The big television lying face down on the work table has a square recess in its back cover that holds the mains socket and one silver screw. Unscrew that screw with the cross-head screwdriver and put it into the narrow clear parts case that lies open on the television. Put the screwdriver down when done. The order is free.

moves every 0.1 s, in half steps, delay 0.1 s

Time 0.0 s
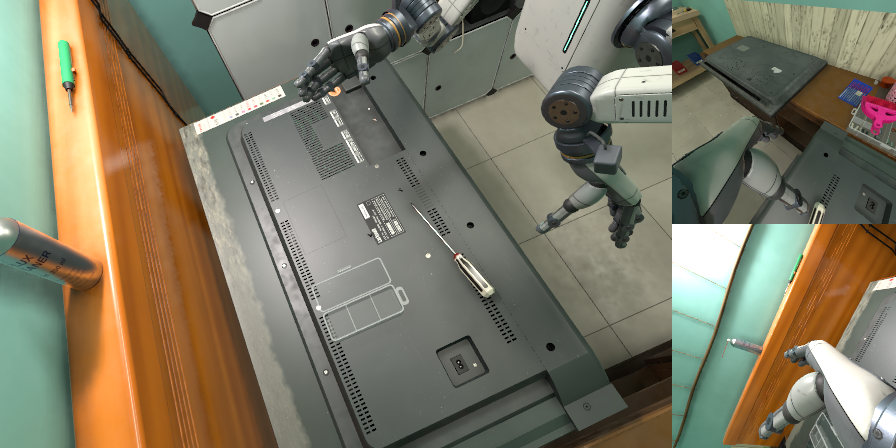C564 R479622372473488405406524524096t515488623i521606624m504606625r487607622l472604602e532673453 L572652313477588459403482515096t515512623i521394624m504394625r487393622l472396602e609577312

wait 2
L506504499502496500500
L514508500504490499500
L525512502506484499500
L533518502508480497500
L530518499510476498500e526530485
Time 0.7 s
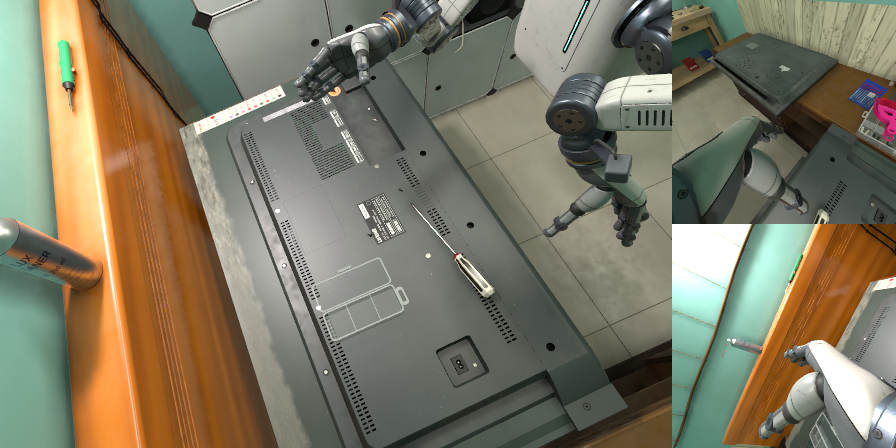C564 R479622372473488405406524524096t515488623i521606624m504606625r487607622l472604602e532673453 L577655313482590461402482503096t515512623i521394624m504394625r487393622l472396602e613580311

L517514493509474507500
L510514488506474511500
L506516487506474513500
L502520487509474515500e537542492
L500526490511474514500e535552490
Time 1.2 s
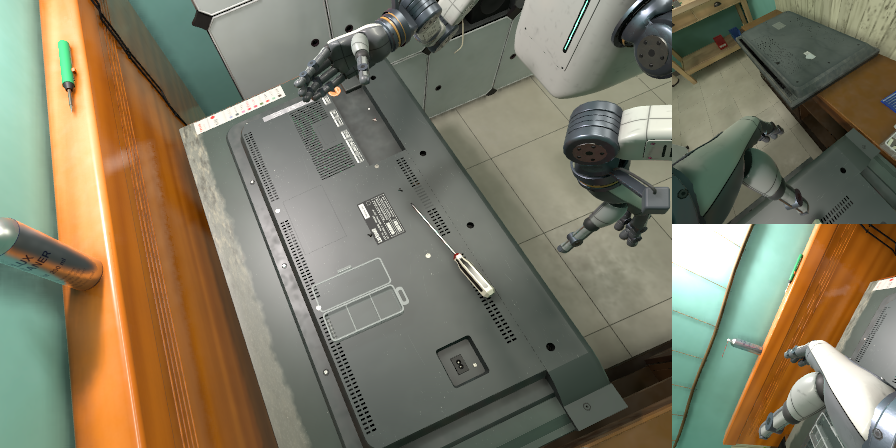C564 R479622372473488405406524524096t515488623i521606624m504606625r487607622l472604602e532673453 L580659310483592464406473478096t515512623i521394624m504394625r487393622l472396602e622589308

L497530492513474514500e529556489
L491532495515474514500e521556490
L484536501515476514500e514558489
L477538506514480512500e504564487
L471538509514484510500e494562487
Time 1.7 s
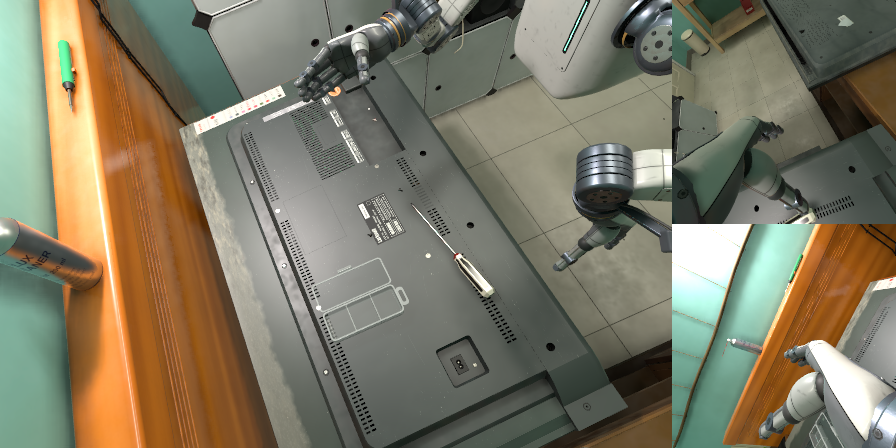C564 R479622372473488405406524524096t515488623i521606624m504606625r487607622l472604602e532673453 L576668310478594472418467453096t515512623i521394624m504394625r487393622l472396602e627605305

L466538512516488509500e483556487
L460536515514490508500
L454532518511494506500
L453528520509498505500e459548489
L450522519507500503500e454530490
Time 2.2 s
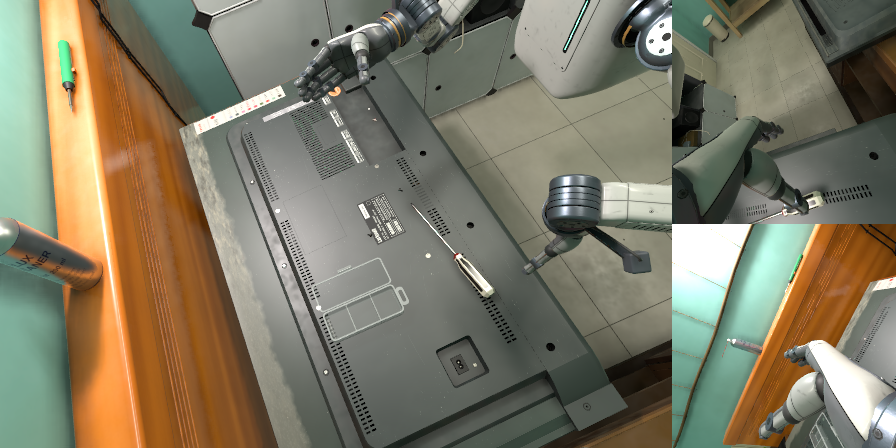C564 R479622372473488405406524524096t515488623i521606624m504606625r487607622l472604602e532673453 L564677315474595482424469443096t515512623i521394624m504394625r487393622l472396602e620621302

L450518517502502502500e450516490
L454514516500504500500e450512492
L458510513498504500500e453512496
L461506511498504500500e455506498
L465502508496506499500e459498497
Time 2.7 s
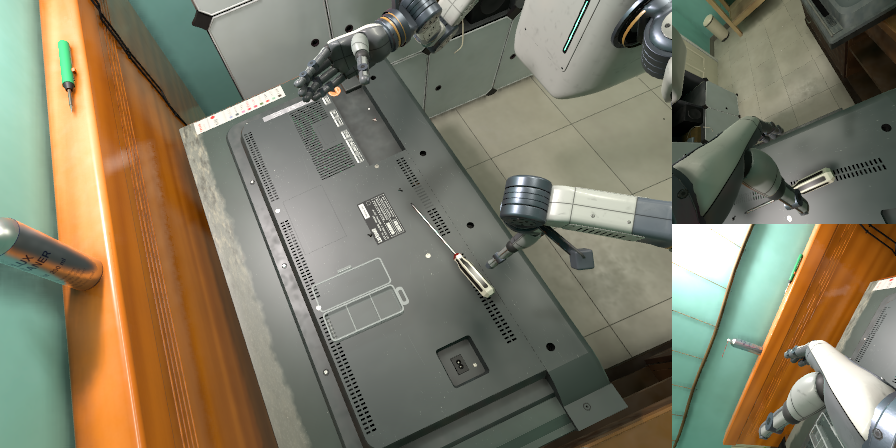C564 R479622372473488405406524524096t515488623i521606624m504606625r487607622l472604602e532673453 L552681319473595483422468445096t515512623i521394624m504394625r487393622l472396602e606624300

L468500505494506499500e461494499
L474498502494504499500e466498502
L478498502494502499500e474494500
L484498501494502499500e482492499
L490498500496502501500
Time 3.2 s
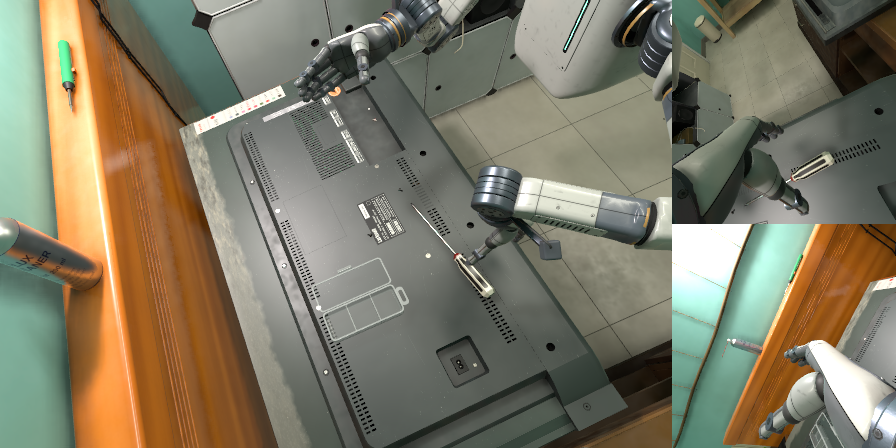C564 R479622372472488405406524524096t515488623i521606624m504606625r487607622l472604602e532673453 L545680319474594478420466450096t515512623i521394624m504394625r487393622l472396602e597623300

L494498501498502500500
hold
hold
hold
L500508498t500489501i500511501m500512500r500512500l500509505
L498514498
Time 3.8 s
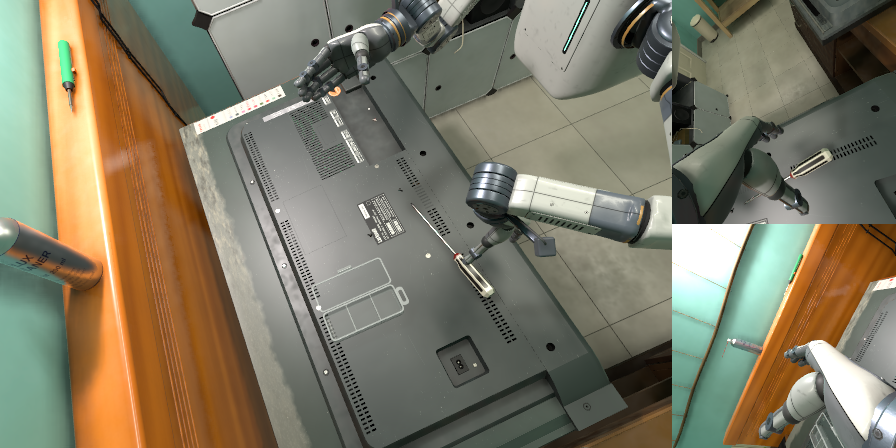C564 R479622372473488405406524524096t515488623i521606624m504606625r487607622l472604602e532673453 L544680320474594478420466451096t515512623i521395624m504394625r487394622l472396602e596623300

L496522499t500487501i500513500m500512500r500511500l501509504
L496528499t500488500i500511500m500512500r500512500l501509503
L496530499t500488500i500512500m500512500r500512500l500508502
L497530496t500489500i500512500m500512500r500512500l500509501
L497530496t500499500i500501500m500501500r500506500l500507500
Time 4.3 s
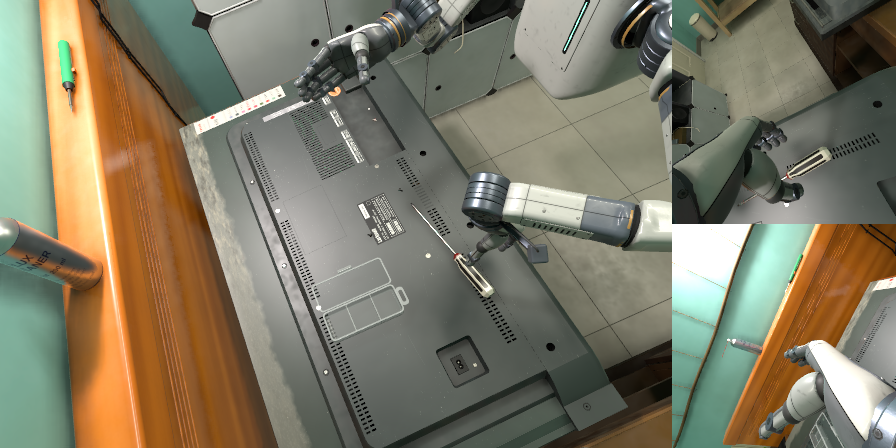C564 R479622372473488405406524524096t515488623i521606624m504606625r487607622l472604602e532673453 L543687319474594478420466451059t515491625i521417625m504416625r488416622l472412609e595625301

L496530499t500491499i500504499m500502499r500506500l500507500
L496530499t500497500i500504500m500505500
L495528497t500496500m500505500
L495530497t500499500i500501500m500500501l500501500
L496530499500502500500t501485498i500507499m500502499
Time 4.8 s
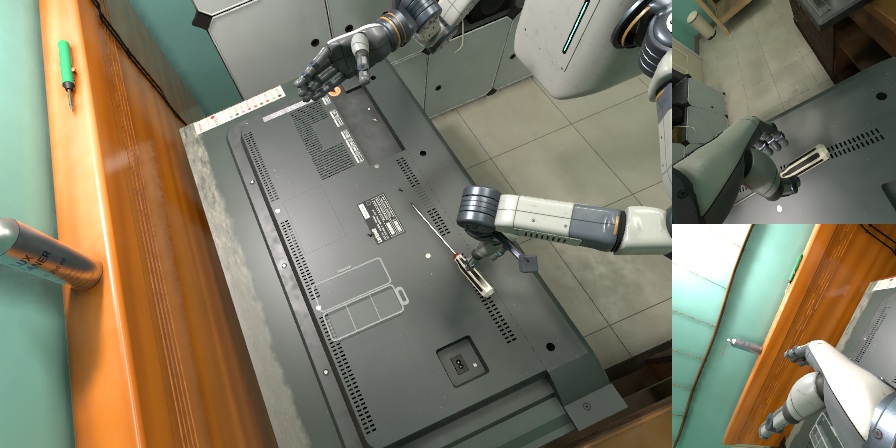C564 R479622372473488405406524524096t515488623i521606624m504606625r487607622l472604602e532673453 L542695318474594478420466451046t515484624i521424625m504423625r488423622l472421609e593628302

L498524498t499500500i500501500m500501500
L500516498t500502500i500499500m500502500
L498508500
hold
L500500500
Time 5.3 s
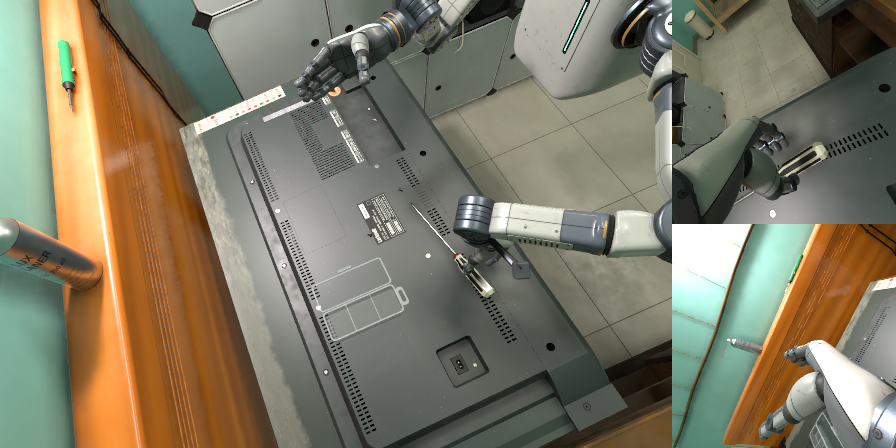C564 R479622372473488405406524524096t515488623i521606624m504606625r487607622l472604602e532673453 L541700318474594478420466451043t515482624i521424625m504424625r488423622l472421609e592630302

hold
Li500499500r500502500l500502500
L498504500t500495500i500502500m500502500
L496508499t500498500r500502500l500502500
L495514497500500498500t500493499i500503500
L495518497502500498500t500501500i500499500
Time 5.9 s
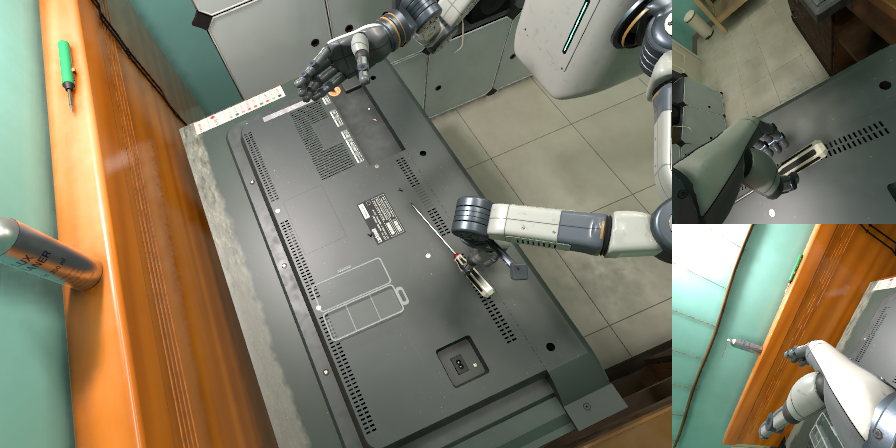C564 R479622372473488405406524524096t515488623i521606624m504606625r487607622l472604602e532673453 L541702318474594478419466451038t515479624i521426625m504426625r488425622l472423609e591630302

L493520497502500498500i500500501
L493520497502500498500
L493516497502500498500
L491518495
L491518495i500499500
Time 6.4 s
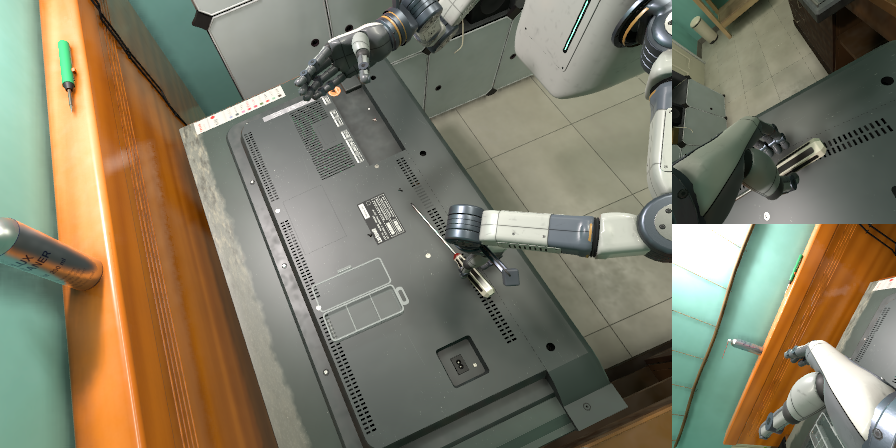C564 R479622372473488405406524524096t515488623i521606624m504606625r487607622l472604602e532673453 L540704318478595480418470451038t515480624i521427625m504427625r488425622l472423609e588632303

hold
hold
Lm500498501
Lt500496500i500502501m500503501r500505500l500506500
hold
Li500503501m500504501r500505500l500505500
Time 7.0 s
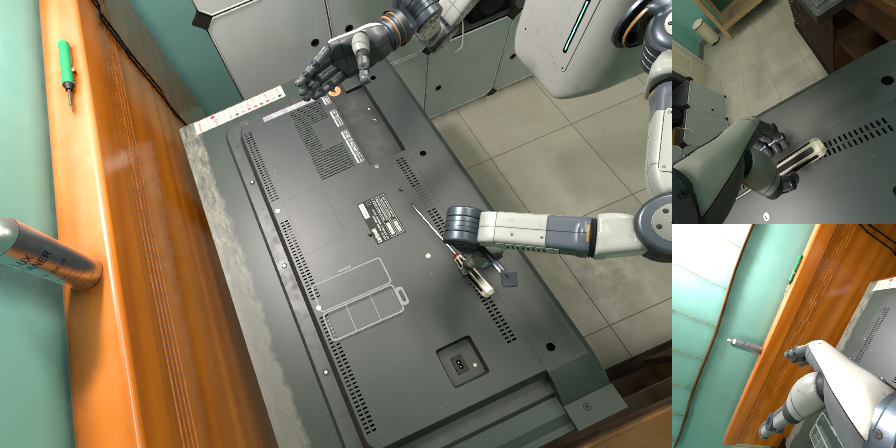C564 R479622372473488405406524524096t515488623i521606624m504606625r487607622l472604602e532673453 L540705318478596480418471451036t515478624i521427625m504428625r488428622l472427609e588632303

Lt500497500m500505500r500505500l500505500
Lt500497501i499503501m500505500r500505500l500505500
Lt500501501i499503501m500505500r500505500l500505500
Lt500502500i500499500m500505500r500505500l500505500
Lm500505500r500505500l500505500
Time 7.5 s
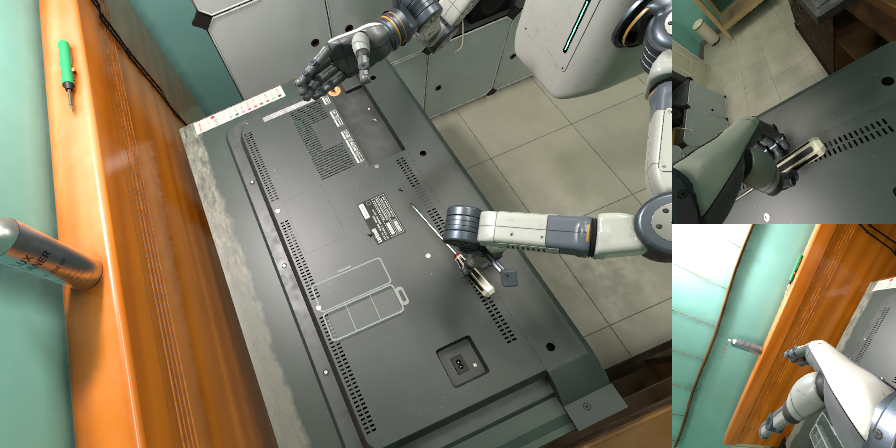C564 R479622372473488405406524524096t515488623i521606624m504606625r487607622l472604602e532673453 L540705318478596480418471451030t515476625i521428625m504436625r488436622l472435609e588632303

Lm500505500r500505500l500505500
Li499498501m500503500r500505500l500505500
L493516495t501485497i499504500m500503498r500497500l500496500
Lt502472492i499511499m500505497
Lt503464486i499517497m500509495
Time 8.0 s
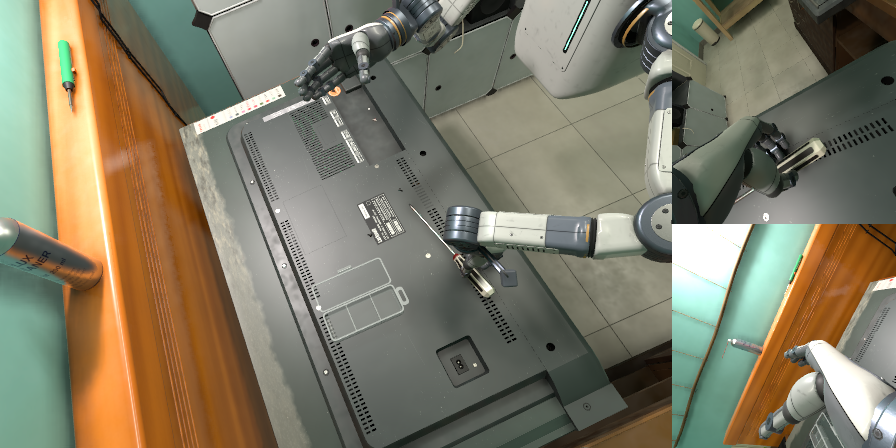C564 R479622372473488405406524524096t515488623i521606624m504606625r487607622l472604602e532673453 L539705317477595480418470451022t517471623i521431624m504437626r488438622l472436609e588632303

Lt502471488m500512495
Lt501472489i500512497m501516494r500501500l500501500
L500510500500500500500
hold
L500508500
L500498500
L500486500
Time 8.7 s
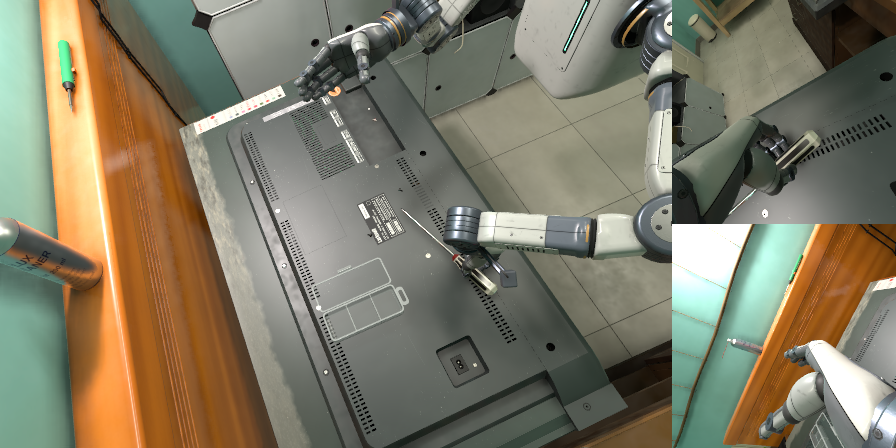C564 R479622372473488405406524524096t515488623i521606624m504606625r487607622l472604602e532673453 L539705317476595479419469451019t517469623i521433624m505436626r488438622l472436609e588632303

L500468498
L498452498500498500500
L496438501504490501500
L494432499511478504500t500473489i499513496m500518492
L491450497518464509500
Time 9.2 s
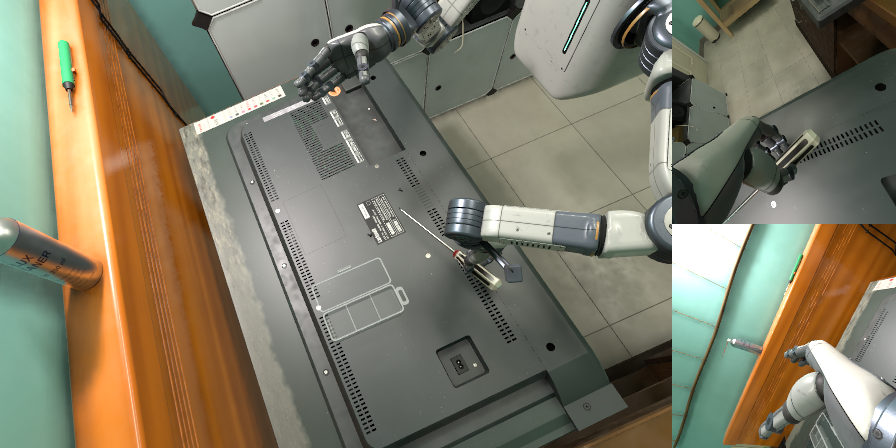C564 R479622372473488405406524524096t515488623i521606624m504606625r487607622l472604602e532673453 L538693317476595480422469446019t517468623i521433624m505436627r488438622l472436609e591627302

L489476498522454512500
L485486496524448512500e528490495
L485484494526446510500
L483482495528448509500
L483484495528448509500
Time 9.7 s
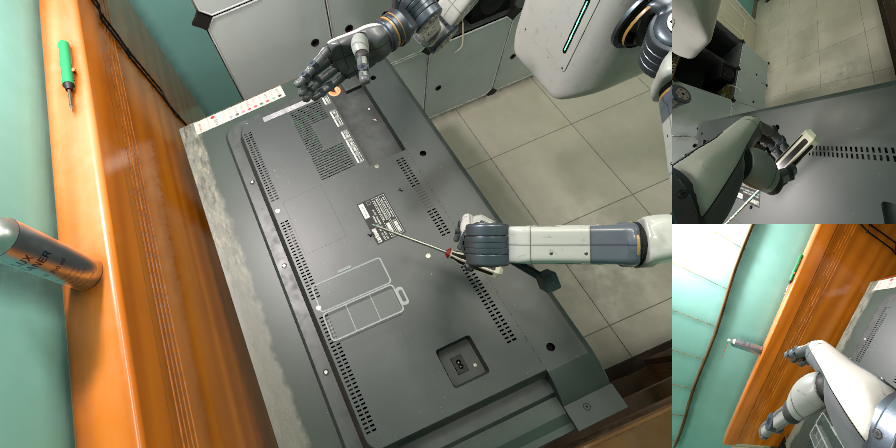C564 R479622372473488405406524524096t515488623i521606624m504606625r487607622l472604602e532673453 L535687317475596489453478415019t517468623i520433624m504436626r488438622l472436609e597625301

L481480493530448509500
L481480493530450509500t499473489
L478478492530450509500
L478478492532450507500
L478478490534452506500
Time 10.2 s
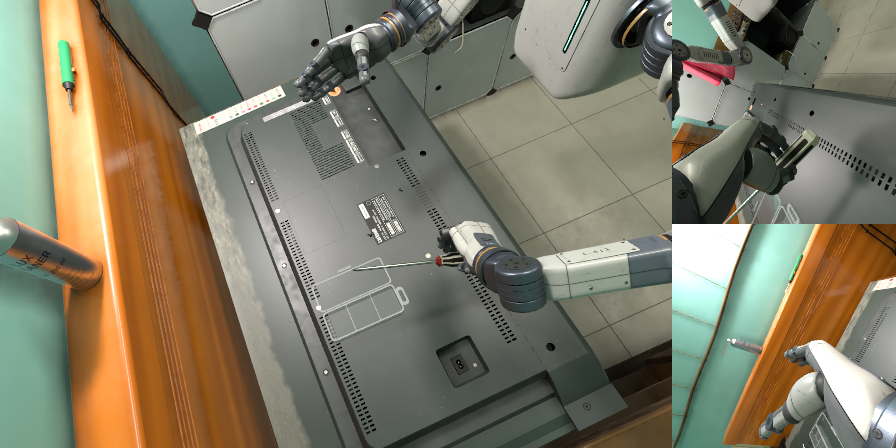C564 R479622372473488405406524524096t515488623i521606624m504606625r487607622l472604602e532673453 L530681316469595504500504400019t517469623i520433624m504436626r488438622l472436609e604625300

L478476488534452508500
L477474486534454508500
L477476486536456508500
L477476484536456510500
L479474481536454510500t498474489
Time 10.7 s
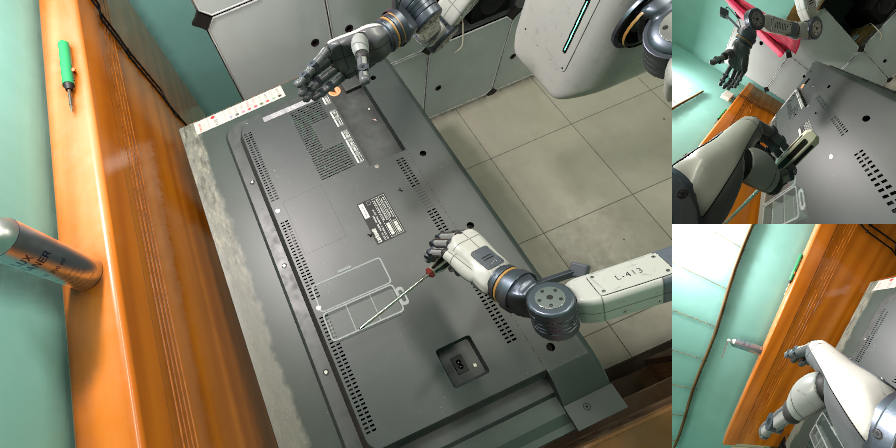C564 R479622372473488405406524524096t515488623i521606624m504606625r487607622l472604602e532673453 L523674313459589519541537417019t517469623i520433624m504436626r488438622l472436609e611625301

L480474481539456512500
L482474481539458512500
L484472478539458514500
R502502498 L486472476539458516500
R505512491505496503500 L490472475541458515500
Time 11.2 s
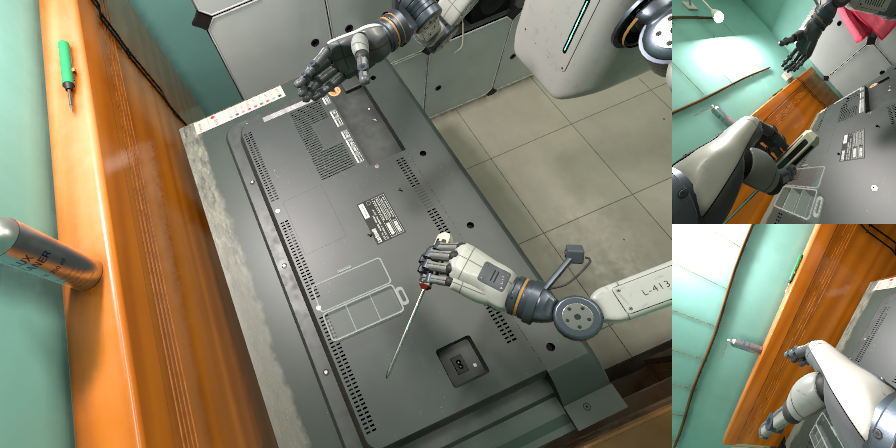C564 R479622372473488405406524524096t515488623i521606624m504606625r487607622l472604602e532673453 L516665307438573530563569464019t516469623i520433624m504436626r488438622l472436609e618623302

R511526480511492506500 L492472475541460515500
R517542469518488511500 L493470473540460518500
R521552460523486514500 L498472474540462520500
R525560455525484514500 L501472471540460521500
R525560455527484514500e492494514 L503470469542460521500
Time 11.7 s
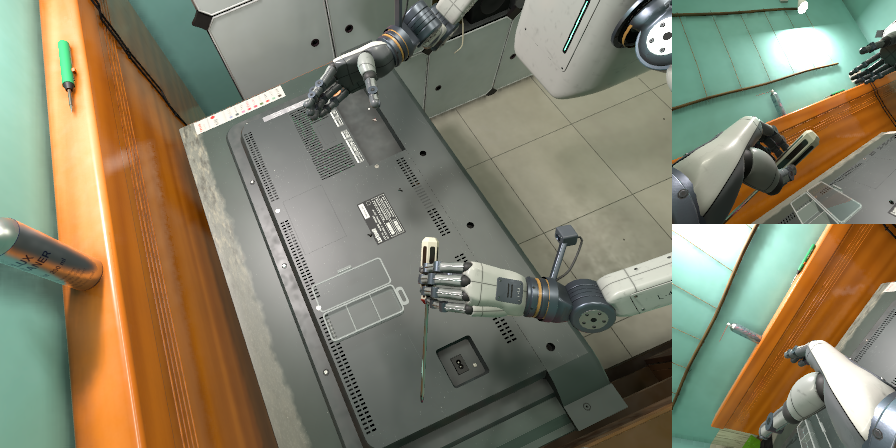C564 R483632364482500402402512517096t515488623i521606624m504606625r487607622l472604602e533673456 L514657299418550527555582517019t516469623i520433624m504436626r488438622l472436609e622621303

R525560455527484514500e487492508 L507470468542460521500t498474490m501518491
R524558453525482514500 L511472468541460523500
R524556453525482514500 L512474465539462524500
R525558455525484516500 L514474465539462524500
R527558455525484514500 L519476468539462526500
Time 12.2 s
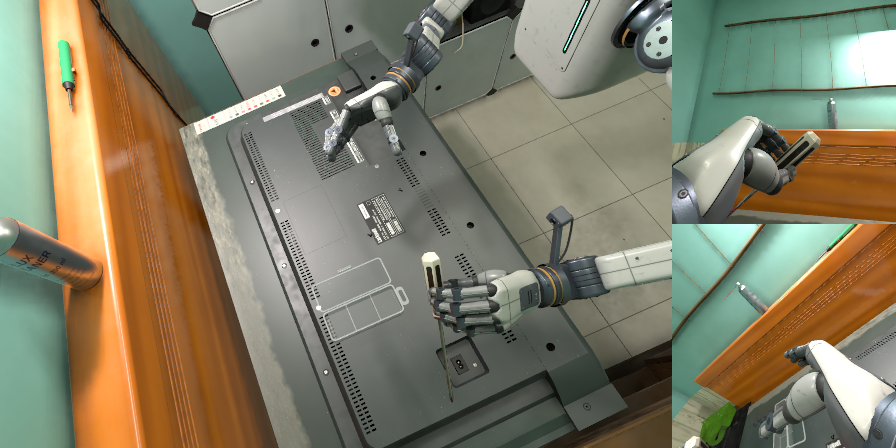C564 R491650351497523403400496503096t515488623i521606624m504606625r487607622l472604602e530672456 L516648289403524508523574563019t515470624i520434624m504437626r488438622l472436609e623621303

R525556455525484514500 L521480468539464528500
R524556453527484514500e480486479 L521490468541466527500
R526558453527484514500e479484475 L524498472541466527500
R526558453525484514500 L526504473541466527500
R526558453525484514500 L526508473541468527500
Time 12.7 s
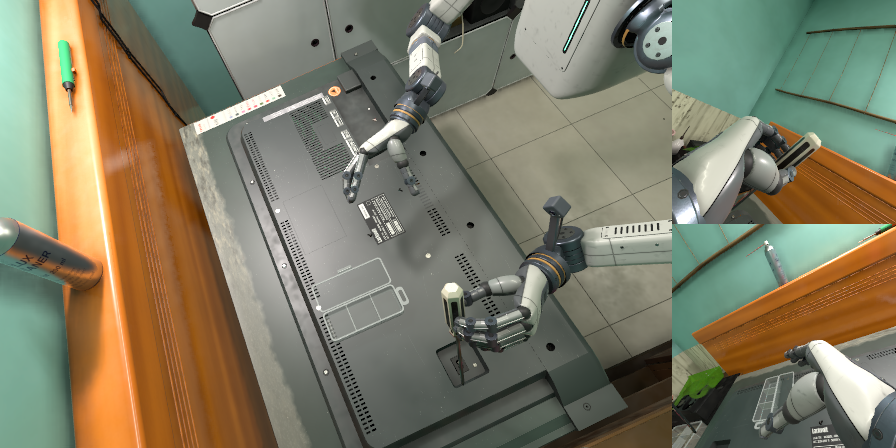C564 R498667339506546411402484485096t515488623i521606624m504606625r487607622l472604602e526669449 L523645280402502479482544588019t515470624i520435624m504437626r488438622l472436609e621625303

R526556453525484514500 L528512473541468527500
R525554455525484514500 L528516475539468526500e482518499
R520546462520486511500 L523516482532474523500t500472489i500510497e482514499
R514532473514490508500 L516510487523480516500
R508516486507496505500 L507506493512490508500
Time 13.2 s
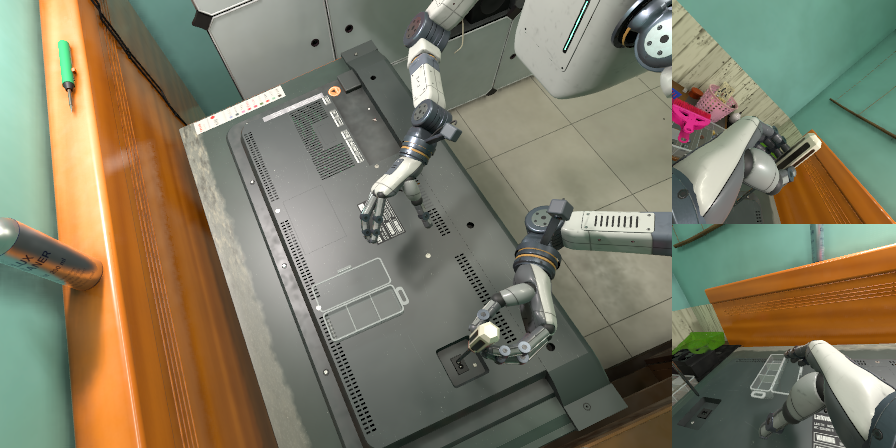C564 R504681328511563423408477468096t515488623i521606624m504606625r487607622l472604602e525666441 L530648273412493454453508588019t514470624i520435624m504437626r488438622l472436609e618629303

hold
R500500500502500500500
L500500500500500500500
hold
hold
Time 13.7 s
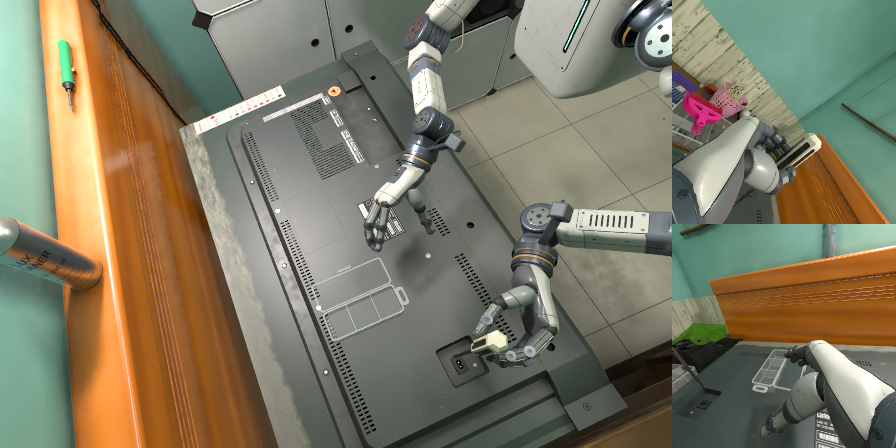C564 R505683326511566426409477466096t515488623i521606624m504606625r487607622l472604602e525665439 L531649272414492449449501586019t514470624i520435624m504437626r488438622l472436609e617630303

L500508502500500502500
L500518502503500504500
L502530502503500506500
L502538502503502506500
L500538502503502506500
